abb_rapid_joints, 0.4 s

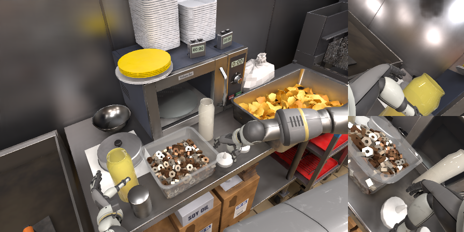R joints 110 61 -108 115 53 -52 59, 611 -219 45, 0 0 -100, 98 17 0, 81, tips 13 -9 103, 18 88 104, 3 89 105, -11 89 102, -24 88 86. L joints 56 65 -54 125 -11 -46 166, 652 201 169, 70 -70 -14, -71 -71 0, 81, tips 13 10 103, 18 -89 104, 3 -90 105, -11 -90 102, -24 -88 86. Torso joints 211. Camera 179 210 741, 69 -35 -64, -50 -86 -7
T_ROB_R: MoveAbsJ [109.9,60.8,-108.0,114.8,53.2,-52.4,58.8], vmax, fine, tool0;
T_ROB_R: g_MoveTo 80.6;
T_ROB_R: Set_thumb [12.6,-9.3,103.3];
T_ROB_R: Set_index [17.7,87.9,104.3];
T_ROB_R: Set_middle [3.3,88.8,105.3];
T_ROB_R: Set_ring [-10.5,88.9,102.2];
T_ROB_R: Set_little [-23.6,87.5,86.0];
T_ROB_L: MoveAbsJ [56.0,64.7,-53.8,124.7,-11.2,-45.7,166.3], vmax, fine, tool0;
T_ROB_L: g_MoveTo 80.6;
T_ROB_L: Set_thumb [12.6,10.4,103.3];
T_ROB_L: Set_index [17.7,-89.0,104.3];
T_ROB_L: Set_middle [3.4,-89.5,105.3];
T_ROB_L: Set_ring [-10.5,-90.1,102.1];
T_ROB_L: Set_little [-23.6,-87.9,85.7];
Set_torso [211.4];

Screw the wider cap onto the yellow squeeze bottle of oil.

T_ROB_R: MoveAbsJ [106.0,59.5,-109.2,112.9,48.0,-49.7,61.7], vmax, fine, tool0;
T_ROB_R: g_MoveTo 63.7;
T_ROB_R: Set_thumb [12.6,4.1,104.6];
T_ROB_R: Set_index [17.7,75.6,105.6];
T_ROB_R: Set_middle [3.3,80.3,105.3];
T_ROB_R: Set_ring [-10.5,80.3,102.2];
T_ROB_R: Set_little [-23.6,81.2,89.1];
T_ROB_L: MoveAbsJ [53.6,54.3,-48.1,119.2,-8.8,-46.4,156.3], vmax, fine, tool0;
T_ROB_L: Set_thumb [12.6,9.3,104.3];
T_ROB_L: Set_index [17.7,-87.0,105.3];
T_ROB_L: Set_middle [3.4,-87.5,105.3];
T_ROB_L: Set_ring [-10.5,-88.1,102.1];
T_ROB_L: Set_little [-23.6,-86.9,86.7];
